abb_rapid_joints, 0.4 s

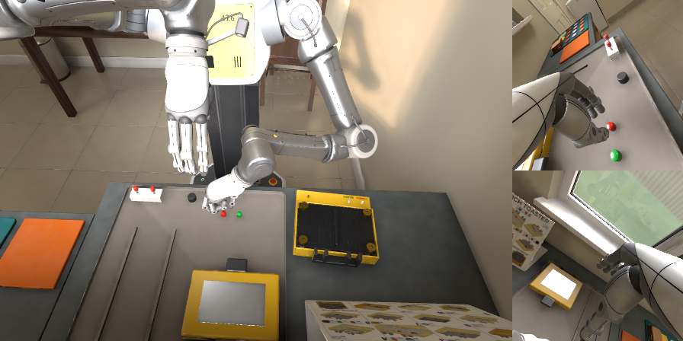R joints 106 39 -67 98 -104 94 -100, 561 38 443, 0 0 -100, 100 0 0, 104, tips 9 -10 133, 25 112 135, 7 113 135, -11 113 131. L joints 28 35 -52 129 47 -73 -1, 449 25 59, 0 0 -100, -23 97 0, 25, tips 15 -30 134, 25 -71 135, 7 -71 135, -11 -43 71. Torso joints 724. Base. Camera 949 150 836, -64 -3 -77, -4 100 0
T_ROB_R: MoveAbsJ [106.5,39.5,-66.6,97.8,-103.9,93.7,-100.1], vmax, fine, tool0;
T_ROB_R: g_MoveTo 103.7;
T_ROB_R: Set_thumb [8.8,-10.0,133.1];
T_ROB_R: Set_index [24.9,112.2,134.9];
T_ROB_R: Set_middle [6.5,112.7,135.3];
T_ROB_R: Set_ring [-11.4,113.1,131.3];
T_ROB_L: MoveAbsJ [27.9,34.6,-51.9,128.7,46.7,-72.9,-0.8], vmax, fine, tool0;
T_ROB_L: g_MoveTo 25.5;
T_ROB_L: Set_thumb [15.1,-29.8,134.5];
T_ROB_L: Set_index [25.3,-71.5,135.3];
T_ROB_L: Set_middle [7.0,-71.4,135.3];
T_ROB_L: Set_ring [-11.1,-43.2,70.8];
Set_torso [723.7];
Set_base [0.0,0.0,0.0];

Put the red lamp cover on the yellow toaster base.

T_ROB_L: MoveAbsJ [25.9,33.9,-53.7,125.3,44.5,-69.5,-3.6], vmax, fine, tool0;
T_ROB_L: g_MoveTo 26.1;
T_ROB_L: Set_thumb [14.9,-29.6,134.5];
T_ROB_L: Set_index [25.3,-72.1,135.3];
T_ROB_L: Set_middle [7.0,-71.7,134.9];
T_ROB_L: Set_ring [-11.1,-43.1,70.2];
Set_base [0.0,0.1,0.0];
